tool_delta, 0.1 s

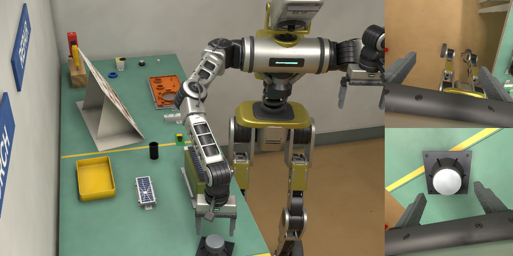R 74 1005 998, 0 100 0, -100 0 4, 85. L 508 704 1222, 0 100 0, -100 0 3, 110. Base. Camera 1090, 0 54 84, 100 -1 0

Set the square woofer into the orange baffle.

R506500515 L500500500 B500500500
